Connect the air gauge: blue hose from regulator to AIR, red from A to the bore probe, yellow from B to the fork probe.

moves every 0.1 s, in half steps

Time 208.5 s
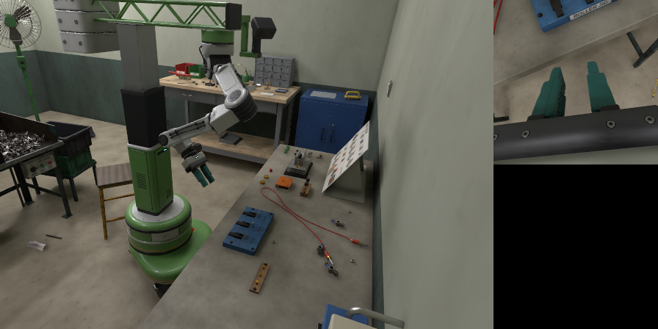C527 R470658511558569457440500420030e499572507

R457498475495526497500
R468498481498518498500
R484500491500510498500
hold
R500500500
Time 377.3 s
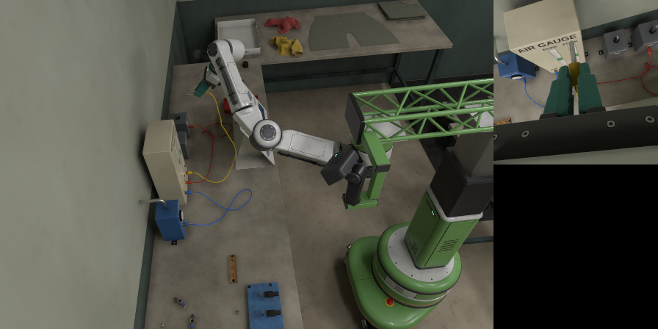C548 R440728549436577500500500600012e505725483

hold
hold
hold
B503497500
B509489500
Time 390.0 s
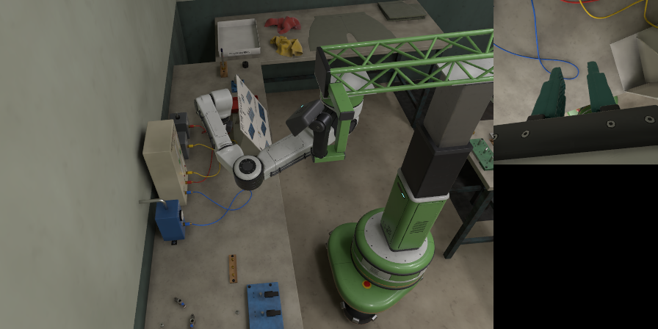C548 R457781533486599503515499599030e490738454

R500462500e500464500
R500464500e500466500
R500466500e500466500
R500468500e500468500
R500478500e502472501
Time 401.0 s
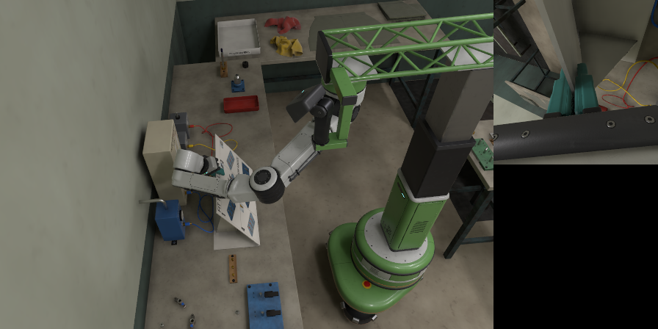C548 R458795502544580541414550493007e505737438

hold
hold
hold
R500500500500500500523
hold
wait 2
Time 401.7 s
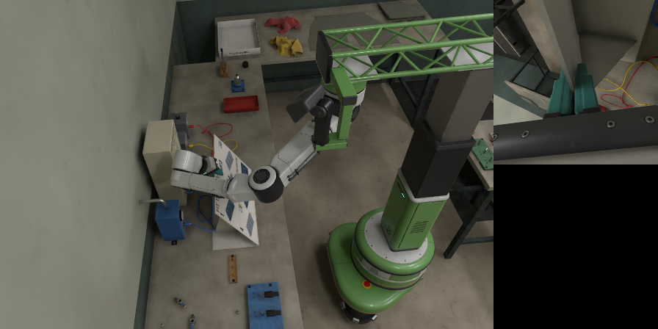C548 R458795502543580541414550493008e504737439

hold
hold
hold
hold
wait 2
R495488495
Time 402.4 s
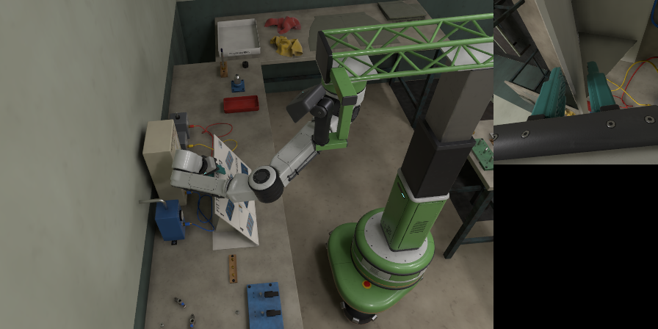C548 R458795502543580541414550493030e504737439

R485470486
R472444472
R465424462e485452500
R490416466e500448485
R542422482e534464459
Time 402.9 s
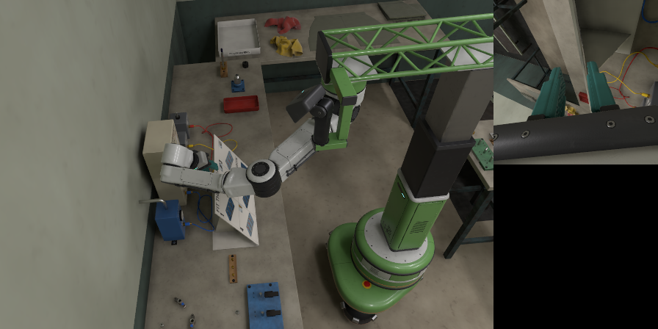C548 R454778495543580541414550493030e503728438

R584436495e557478443
R599446501e563482442
R590458505e556486453
R571470506
R545482503
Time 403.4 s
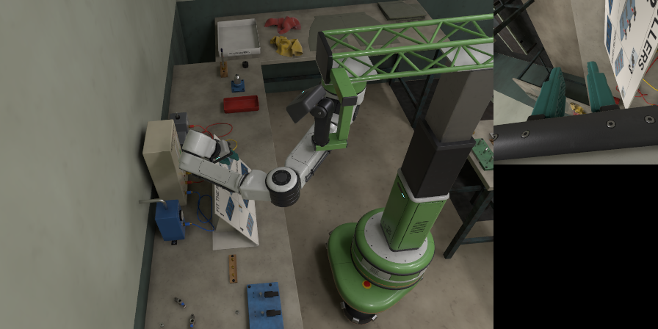C548 R473767496543581540413549493030e516724425

R520492503
R506498502
hold
hold
hold
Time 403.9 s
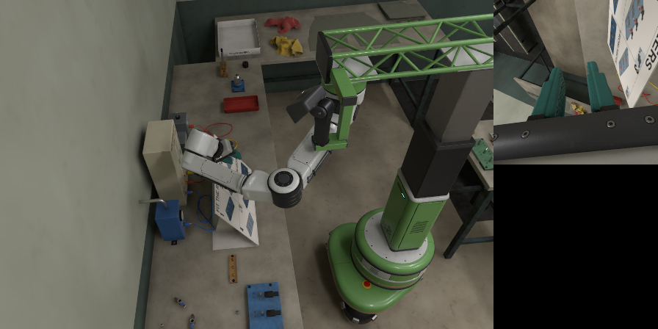C548 R476766496543580541414550493030e518724424

hold
hold
R500500500
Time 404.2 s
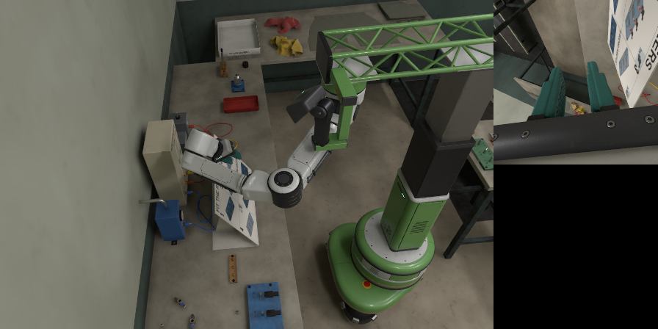C548 R476766496543580541414550493030e518724424

hold
hold
hold
hold
hold
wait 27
done
